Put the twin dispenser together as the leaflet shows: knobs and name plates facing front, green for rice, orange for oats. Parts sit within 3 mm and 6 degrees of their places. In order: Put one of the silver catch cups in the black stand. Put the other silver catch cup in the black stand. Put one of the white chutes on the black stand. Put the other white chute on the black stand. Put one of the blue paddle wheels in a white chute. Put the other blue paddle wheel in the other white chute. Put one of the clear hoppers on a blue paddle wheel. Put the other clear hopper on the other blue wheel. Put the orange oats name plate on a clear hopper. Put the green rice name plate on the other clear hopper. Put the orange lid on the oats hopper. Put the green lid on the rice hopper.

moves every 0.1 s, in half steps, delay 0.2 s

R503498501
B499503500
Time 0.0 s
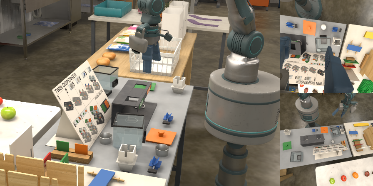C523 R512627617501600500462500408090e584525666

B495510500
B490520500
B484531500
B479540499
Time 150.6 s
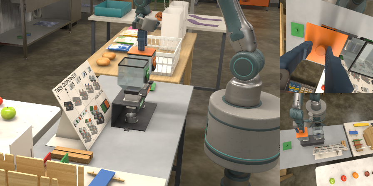C523 R508640734503600509478510403042e581537683

hold
R502478496
R501458497
R503446508
R503452527
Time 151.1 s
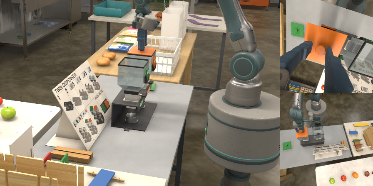C523 R508635733503600510478510403042e582536682

R506468563
R509490597
R513520621
R513544630
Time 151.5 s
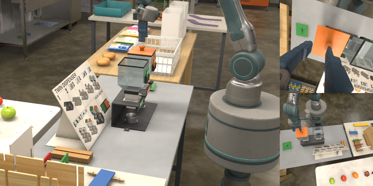C523 R509630745503600509478510403042e581538687

R514566626502498499500
R515580618
R515594606503498501500
R514602598503496501500
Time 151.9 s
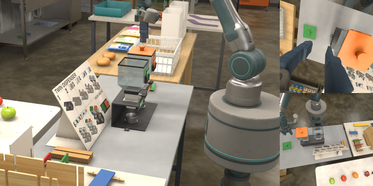C523 R511642770503600508479509403042e575548702

R513610589503494501500
R511616584503494501500
R511622577504496502500
R511624570504496502500
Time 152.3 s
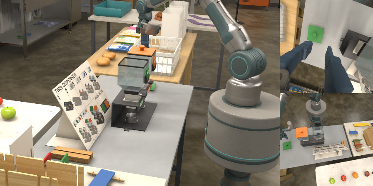C523 R514664789503600508482509402042e569561717

R510628561503496501500
R508628555503494501500
R507620544
R507604533
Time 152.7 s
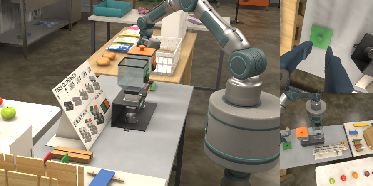C523 R516690803503600509485509401042e565579730

R503580519
R502558508
R499528503
R502508499501498502500
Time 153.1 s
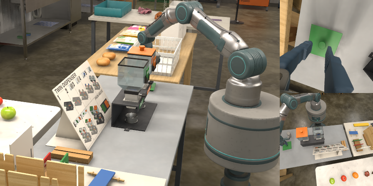C523 R517709808502600509486510401042e563592736

hold
hold
hold
hold
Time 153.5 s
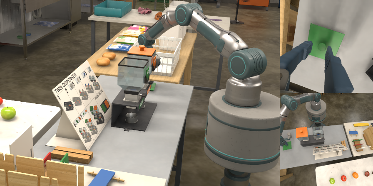C523 R517709808501600510487510401042e563593737

hold
R499496494
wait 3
R502512499
R503526501
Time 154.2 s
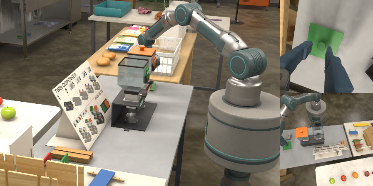C523 R516709808501600510487510401042e563593736

R505536504499500498500
R504530507
R502518504
R502504499
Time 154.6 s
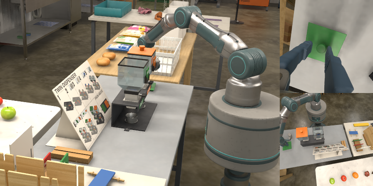C523 R517715809502600509487509401042e562598738

hold
R501496497501500502460
R501496497500500500460
R501498497500500500460
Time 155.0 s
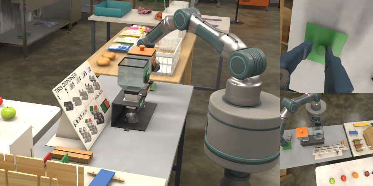C523 R517716809502600509487509401042e562599738

R501498497500500500461
hold
hold
hold
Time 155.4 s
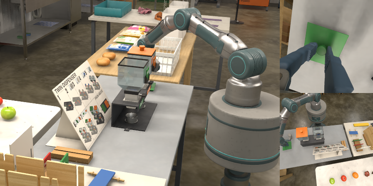C523 R517716809502600509487509401028e562599738

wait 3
R501480497
R501456497
R498420496
R498396492
R494374485
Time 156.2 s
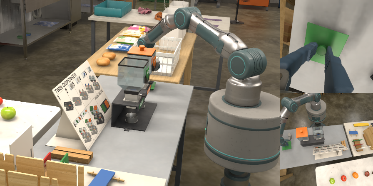C523 R517711809502600509487509401028e563594737

R490366478
R486360469500502500500
R484362458
R483366448497502499500
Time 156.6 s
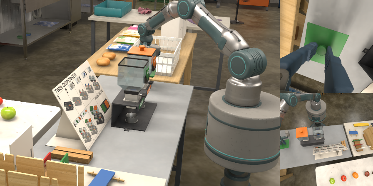C523 R515687806501600510487510401028e566578730

R481370440497502499500
R481378431
R480382420500502500500
R480388408500502500500
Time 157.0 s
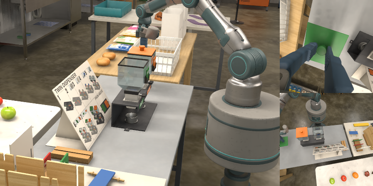C523 R511661796502600509485509402028e569564719

R480394401499502498500
R481406393497502499500
R481416386497504499500
R484424378
